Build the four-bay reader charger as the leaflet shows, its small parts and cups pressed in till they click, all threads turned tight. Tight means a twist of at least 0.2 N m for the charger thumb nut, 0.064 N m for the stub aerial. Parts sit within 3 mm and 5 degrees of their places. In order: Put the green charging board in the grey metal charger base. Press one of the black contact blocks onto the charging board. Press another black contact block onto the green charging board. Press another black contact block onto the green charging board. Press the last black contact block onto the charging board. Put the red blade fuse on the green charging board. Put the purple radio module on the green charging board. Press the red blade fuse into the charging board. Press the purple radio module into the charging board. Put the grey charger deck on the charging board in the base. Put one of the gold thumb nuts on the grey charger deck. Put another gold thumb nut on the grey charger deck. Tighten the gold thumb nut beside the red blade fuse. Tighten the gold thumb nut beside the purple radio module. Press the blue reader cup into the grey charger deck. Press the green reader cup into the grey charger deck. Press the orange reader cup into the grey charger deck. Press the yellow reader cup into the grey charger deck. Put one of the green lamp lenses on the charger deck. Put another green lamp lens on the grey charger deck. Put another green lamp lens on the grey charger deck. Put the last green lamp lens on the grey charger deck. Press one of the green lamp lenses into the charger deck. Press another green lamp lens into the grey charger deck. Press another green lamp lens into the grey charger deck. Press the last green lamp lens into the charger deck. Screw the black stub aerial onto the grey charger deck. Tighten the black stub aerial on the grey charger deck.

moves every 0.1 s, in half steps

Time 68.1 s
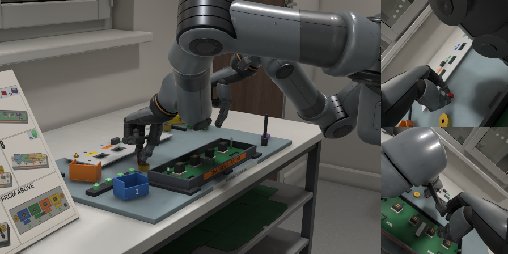C515 R511595602495600501412496548026t517525623i525568625m506568624r487540567e591600638 L471617598482598499569512429000t517464623i524446625m506455564r486457557e504530501

Rt499490502i501512502m500491494
Rt499477502i502525502m500481477
Rt500468499i503531499m500478460
Rt501473496i502523496m500488466
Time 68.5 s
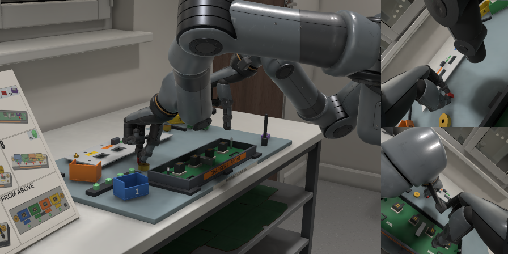C515 R511595602495600501412496548057t516498625i528598626m506545591r487540567e591600638 L471617598482598499569512429000t517464623i524446625m506455564r486457557e504530501

Rm500495479
Rm500498492
Rm500499494
Rt500499500m500501496
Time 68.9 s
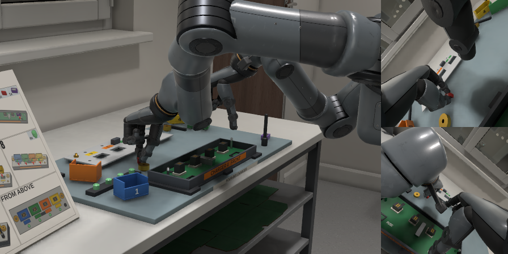C515 R511595602495600501412496548068t517488621i529602625m506543576r487540567e591600638 L471617598482598499569512429000t517464623i524446625m506455564r486457557e504530501

hold
hold
hold
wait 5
R502494505500496500500t500512502i500496500 L502500501t501496499i500504499
